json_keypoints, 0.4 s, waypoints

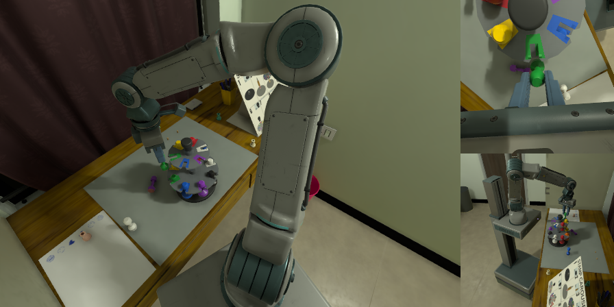R 451 72 219, -1 -1 -100, -99 16 1, 20. Base. Camera -10 109 697, 56 -34 -75, -52 -85 0
{"arm": {"points": [451.9, 72.8, 338.7, 471.0, 68.9, 218.6, 431.1, 75.3, 218.8]}, "base": [0.0, 0.0, 0.000]}

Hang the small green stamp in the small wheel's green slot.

{"arm": {"points": [451.8, 69.4, 336.6, 468.8, 65.7, 216.6, 433.7, 71.3, 216.7]}}
